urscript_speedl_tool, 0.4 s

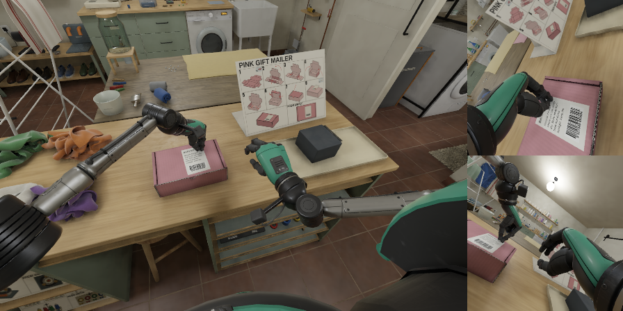R 56 411 378, -31 65 70, -26 -76 59, 15, tips 15 32 124, 24 62 125, 6 62 125, -10 40 66, -21 39 59. L -116 480 483, 0 100 0, -47 0 -88, 0, tips 13 -42 123, 24 -48 125, 5 -51 126, -10 -42 60, -22 -40 55. Base. Head -19 46. Camera 572, 1 73 68, 100 -1 0

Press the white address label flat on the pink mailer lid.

speedl(in_tool([0.000, 0.000, 0.000, 0.00, 0.00, 0.00]), a=5) # right
rq_move(215) # right
set_thumb([0.000, 0.000, 0.000]) # right
set_index([0.000, 0.000, 0.000]) # right
set_middle([0.000, 0.000, 0.000]) # right
set_ring([0.000, 0.000, 0.000]) # right
set_little([0.000, 0.000, 0.000]) # right
speedl(in_tool([-0.026, -0.022, 0.034, 0.00, 0.00, 0.00]), a=5) # left
rq_move(255) # left
set_thumb([0.000, 0.000, 0.000]) # left
set_index([0.000, 0.000, 0.000]) # left
set_middle([0.000, 0.000, 0.000]) # left
set_ring([0.000, 0.000, 0.000]) # left
set_little([0.000, 0.000, 0.000]) # left
set_base([0.000, 0.000, 0.000])
set_head([0.00, 0.00])
